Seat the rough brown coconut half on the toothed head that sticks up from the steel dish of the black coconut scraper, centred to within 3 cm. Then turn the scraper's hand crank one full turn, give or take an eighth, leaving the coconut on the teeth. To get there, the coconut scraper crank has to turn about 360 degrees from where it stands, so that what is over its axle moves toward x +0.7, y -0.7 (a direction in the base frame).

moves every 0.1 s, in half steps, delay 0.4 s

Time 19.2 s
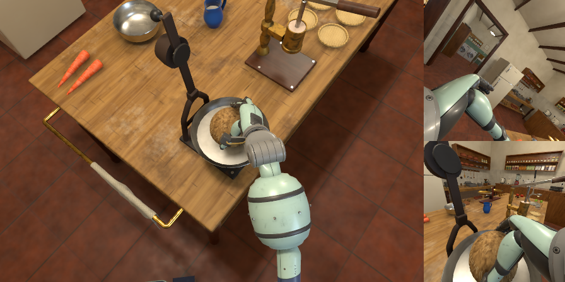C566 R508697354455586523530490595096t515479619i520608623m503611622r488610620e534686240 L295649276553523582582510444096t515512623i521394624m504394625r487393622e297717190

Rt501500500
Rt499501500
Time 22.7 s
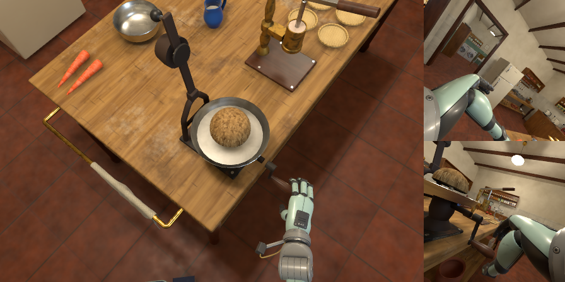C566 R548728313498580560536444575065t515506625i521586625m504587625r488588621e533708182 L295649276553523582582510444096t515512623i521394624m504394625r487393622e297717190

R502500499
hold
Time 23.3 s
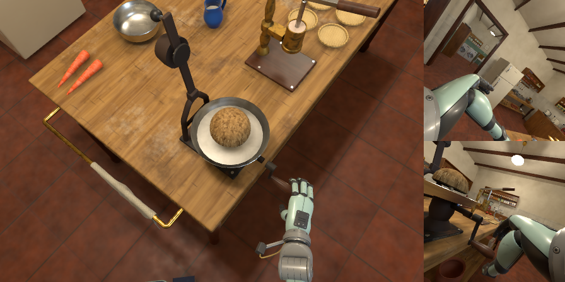C566 R548728313498580560536445575065t515506625i521586625m504587625r488588621e533708182 L295649276553523582582510444096t515512623i521394624m504394625r487393622e297717190

R500558544i500495500m500495500r500495500
R500550537t500503500i500495500m500495500r500495500
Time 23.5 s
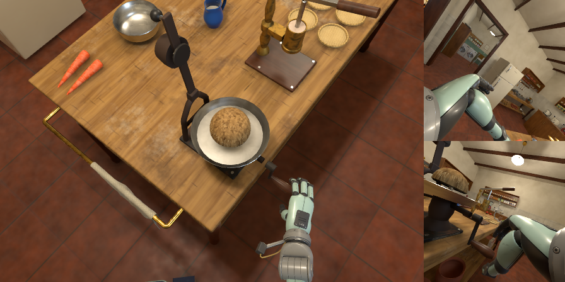C566 R548728314498580560536444575065t515506625i521586625m504587625r488588621e532709183 L295649276553523582582510444096t515512623i521394624m504394625r487393622e297717190

R499536527t500504500i500495500m500495500r500495500
R499518512i500495500m500495500r500495500
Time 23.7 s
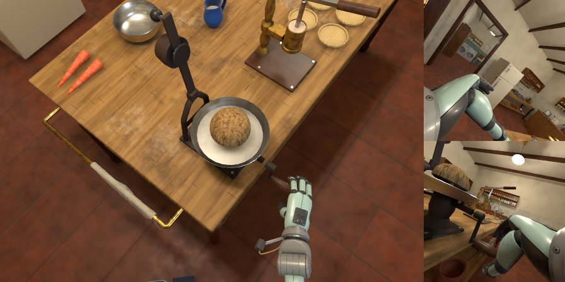C566 R548733318498580560536445575061t515508625i521583625m504584625r488585621e531711188 L295649276553523582582510444096t515512623i521394624m504394625r487393622e297717190

Rt500504500i500495500m500495500r500495500
Rt500504500i500495500m500495500r500495500
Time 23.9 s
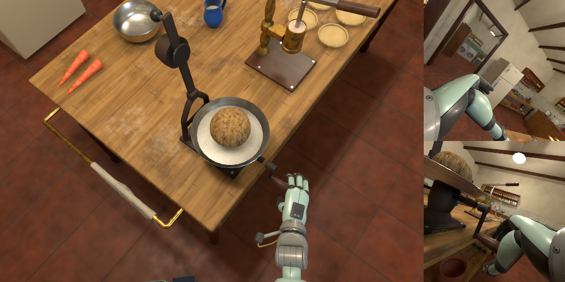C566 R548740323498580560536445575056t515510625i521581625m504581625r488582621e530713193 L295649277553523582582510444096t515512623i521394624m504394625r487393622e297717190

Rt500504500i500495500m500495500r500495500
Rt500505500i500495500m500495500r500495500
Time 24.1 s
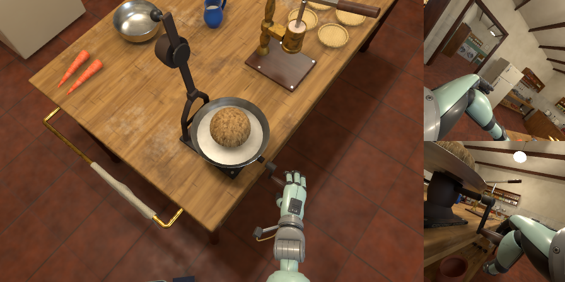C566 R548743326498580560536445575050t515512625i521577625m504578625r488579621e529714195 L295649276553523582582510444096t515512623i521394624m504394625r487393622e297717190

Rt500505500i500495500m500495500r500495500
Rt500505500i500495500m500495500r500496500
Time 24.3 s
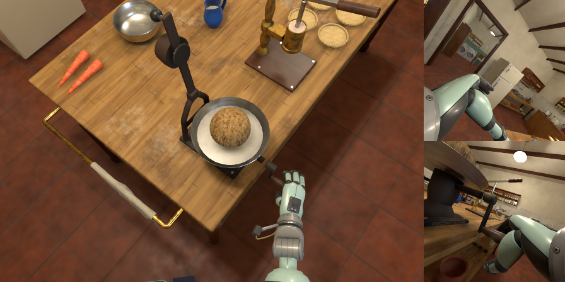C566 R548743326498580560536444575045t515514625i521574625m504574625r488575621e529714195 L295649276553523582582510444096t515512623i521394624m504394625r487393622e297717190

Rt500506500i500495500m500495500r500496500
Rt500506500i500495500m500495500r500496500
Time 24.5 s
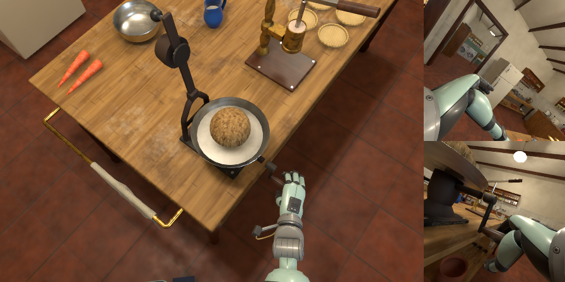C566 R548743326498580560536444575038t515518625i521570625m504570625r488571621e529714195 L295649276553523582582510444096t515512623i521394624m504394625r487393622e297717190

R499500496502500499500t500506500i500495500m500495500r500496500
Rt499506500i500495500m500495500r500496500
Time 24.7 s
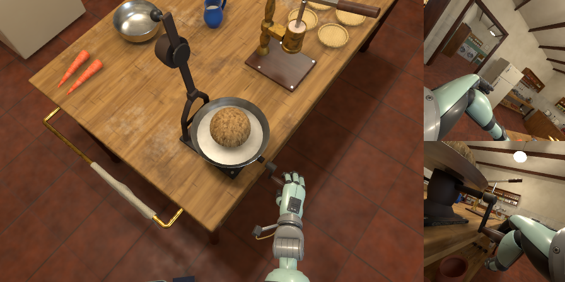C566 R548743326498580560536445575033t515520625i521568625m504568625r488569621e529714195 L295649276553523582582510444096t515512623i521394624m504394625r487393622e297717190

Rt499506500i500495500m500495500r500496500
Rt500506500i500495500m500495500r500496500
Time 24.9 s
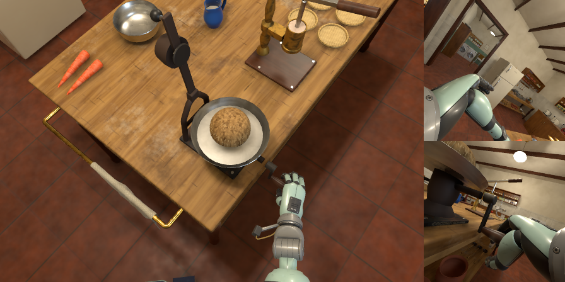C566 R548743326498580560536445575027t515523625i521565625m504565625r488567621e529714195 L295649276553523582582510444096t515512623i521394624m504394625r487393622e297717190

Rt500506500i500495500m500495500r500496500
Rt500506500i500494500m500494500r500496500
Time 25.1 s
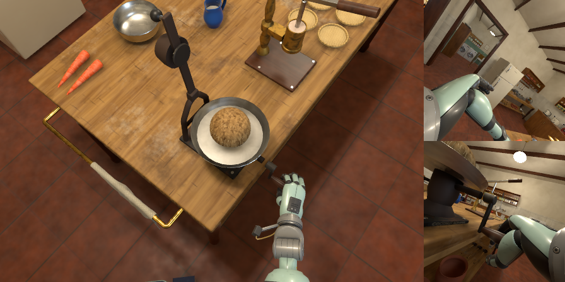C566 R548743326498579561535444575020t516527625i521562625m504562625r488564621e528715195 L295649276553523582582510444096t515512623i521394624m504394625r487393622e297717190

Rt500506500i500500499m500494500r500496500
Rt500506499i500500499r500495500
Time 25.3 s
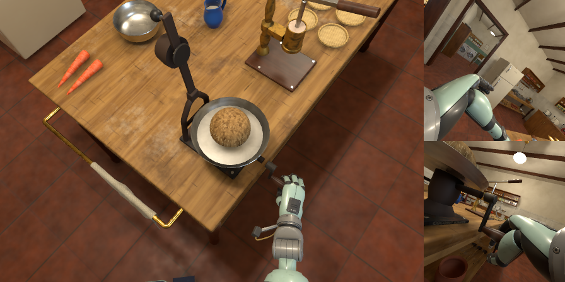C566 R548743326499579561535444575011t515532625i521558626m504558626r488561621e528715195 L295649276553523582582510444096t515512623i521394624m504394625r487393622e297717190

R495498488500502500500t500506499r500495500
R489492480499502502500t501506498i500494499m500499499r500493500
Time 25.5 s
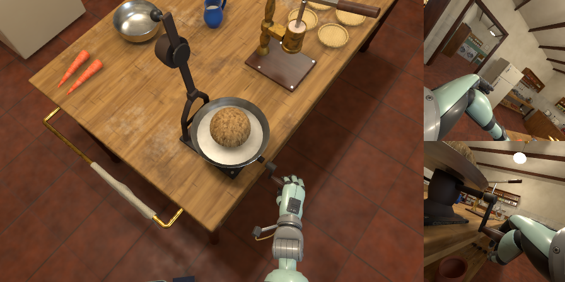C566 R548743326499579561535444575007t515534625i521556626m504555626r488559621e528715195 L295649276553523582582510444096t515512623i521394624m504394625r487393622e297717190

R481488472497500503500t502514494i499487496m500496497r500493500
R474482461t503522489i499481493m501493496
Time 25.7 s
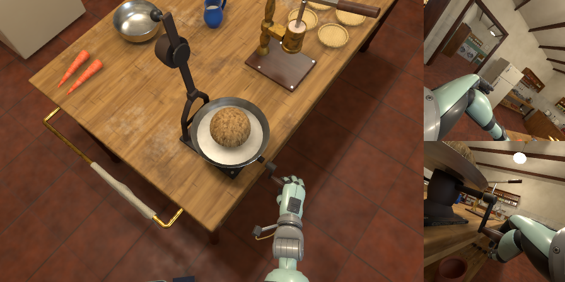C566 R548743326498580561535444575001t515538625i521556625m504551626r488556621e528715195 L295649277553523582582510444096t515512623i521394624m504394625r487393622e297717190

R471472456498500501500t502520489i499483493
R469464456497500503500t502515493i498485494m501496498
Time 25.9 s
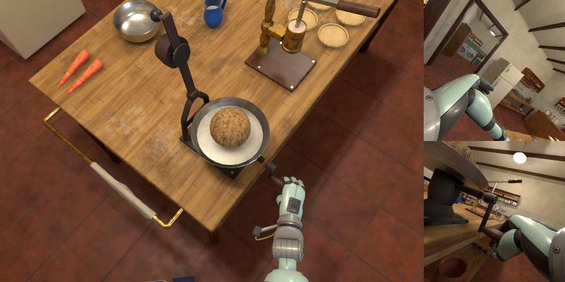C566 R547743325499580560536444574000t515541624i521558626m504550626r488553622e527716193 L295649276553523582582510444096t515512623i521394624m504394625r487393622e297717190

R470452460497500503500t502519490i496483492m500495497e504494487
R474444466i496482492
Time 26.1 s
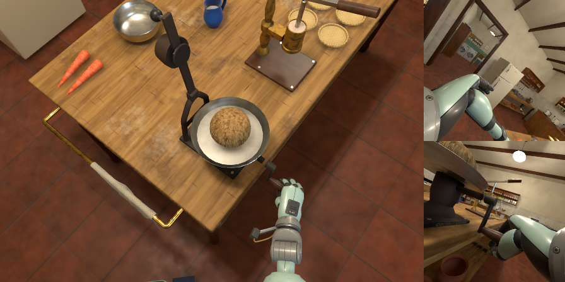C566 R545742322498581559537446575000t516546622i521555625m504549624r488548622e527716190 L295649277553523582582510444096t515512623i521394624m504394625r487393622e297717190

R482436476500498500500
R490434485
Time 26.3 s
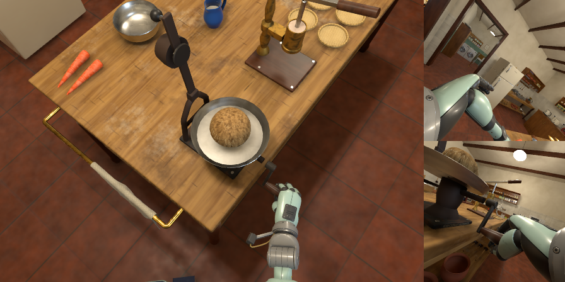C566 R542740318497582558538447576000t517548621i525554625m505547623r488547622e526716186 L295649277553523582582510444096t515512623i521394624m504394625r487393622e297717190

R499430496t504520490
R507432506
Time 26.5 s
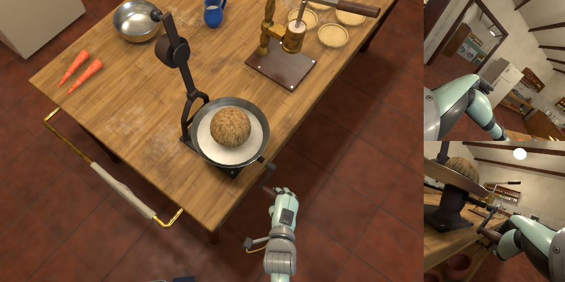C566 R539735314496582556539449577000t517548621i525553625m504547623r488547622e526715183 L295649277553523582582510444096t515512623i521394624m504394625r487393622e297717190

R515434519
R523442529502500501500i503483493
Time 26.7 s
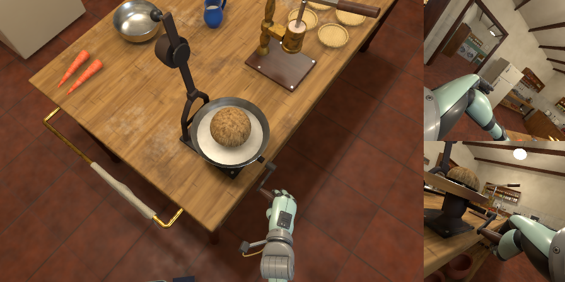C566 R537730312496583556538449577000t515546621i516554625m504545622r488547622e528714182 L295649277553523582582510444096t515512623i521394624m504394625r487393622e297717190

R528456539502500499500m500499499
R531468546503498497500
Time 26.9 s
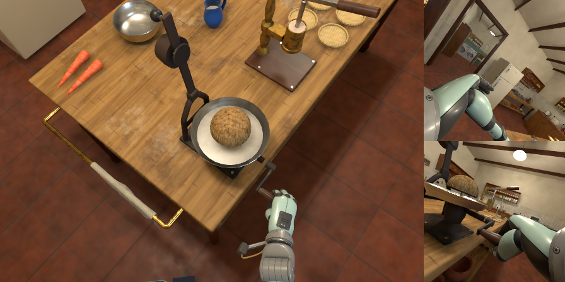C566 R536724312496582557538449577000t515545622i516554625m504544622r488547622e529712182 L295649276553523582582510444096t515512623i521394624m504394625r487393622e297717190

R534478549503498497500i503482492
R537488552503500497500
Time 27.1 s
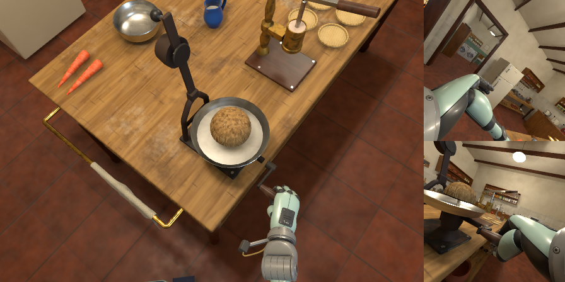C566 R538717314496582557538448577000t515546621i517554625m504545622r488547622e532710186 L295649276553523582582510444096t515512623i521394624m504394625r487393622e297717190

R539500555503500497500
R541508555503500497500
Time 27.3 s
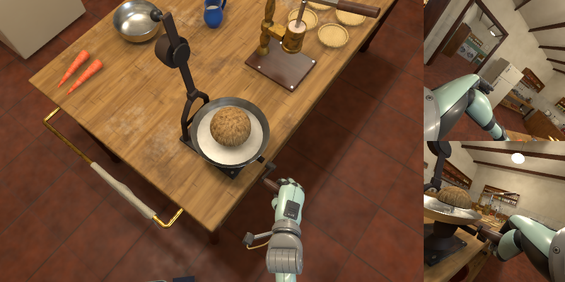C566 R541714319497581558538447576000t515547621i517554626m504545622r488547622e534708190 L295649276553523582582510444096t515512623i521394624m504394625r487393622e297717190

R540518551503500497500t503517491i503484493
R539526544505500495500t502509496i504489496m500500501
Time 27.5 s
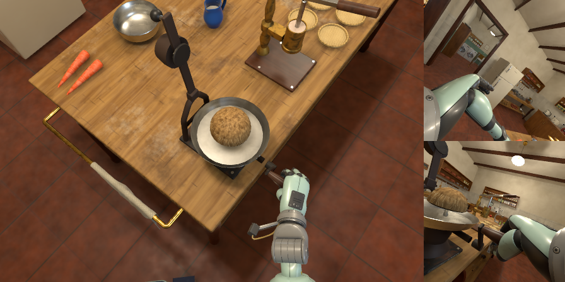C566 R544711324498580560536445575000t515547621i516555626m504545622r488547622e536706195 L295649276553523582582510444096t515512623i521394624m504394625r487393622e297717190

R537534539t501500499i503494498m500503502
R532542534503500497500t500493501i501498499m500504502
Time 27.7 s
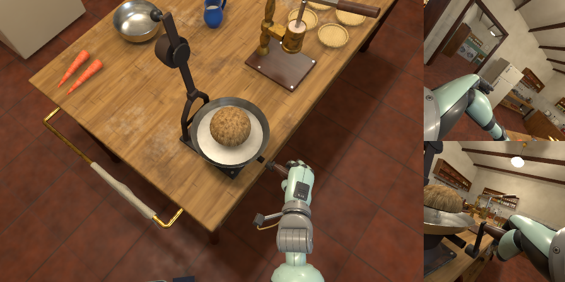C566 R548711330499579561536443574000t515547621i517555626m504546622r488547622e537704200 L295649276553523582582510444096t515512623i521394624m504394625r487393622e297717190

R526554526t499494501i500498500
R519564520501500498500i500499500
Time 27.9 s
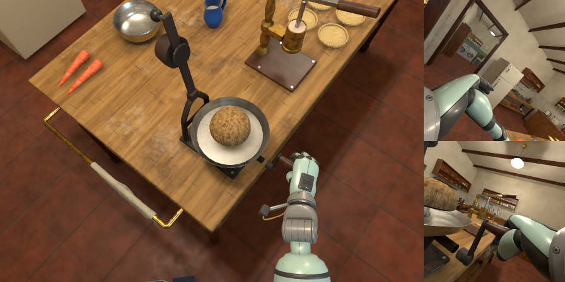C566 R552713335500578563535441573000t515548621i518555626m504546622r488547622e537703205 L295649276553523582582510444096t515512623i521394624m504394625r487393622e297717190

R512570508i500499500r500504500
R505572497502500499500t500502500i500497499m500499500
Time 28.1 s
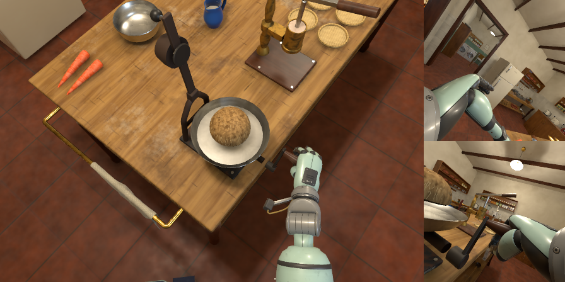C566 R555716340501577564534440572000t516546621i521554626m504546623r488547622e537703209 L295649276553523582582510444096t515512623i521394624m504394625r487393622e297717190

R496568486t499492502i500499500m500501501
R490566478502502501500t499496502i500498501
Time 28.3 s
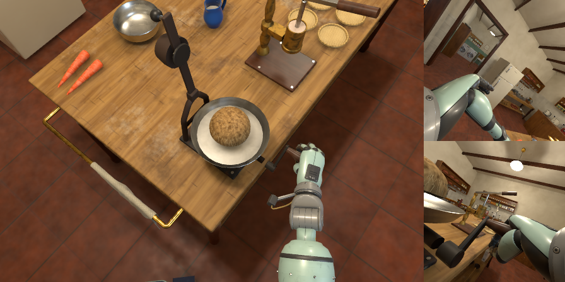C566 R558720343502577564534439572000t515542622i521554626m504549624r488547622e537702212 L295649276553523582582510444096t515512623i521394624m504394625r487393622e297717190

R485562473t500498501i500500501
R478558467499502502500i500498499
